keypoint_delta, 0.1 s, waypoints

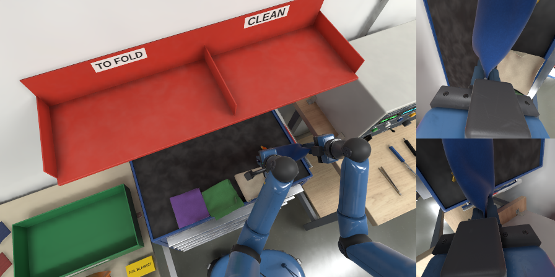R 366 887 393, -28 86 42, -22 -48 85, 11. L 182 885 345, -10 87 47, 21 49 -85, 13. Base. Camera 991, -2 90 44, 100 2 0

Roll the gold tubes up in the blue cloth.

R501492508491493510489495498 L507493483493492515489494504 B500500500
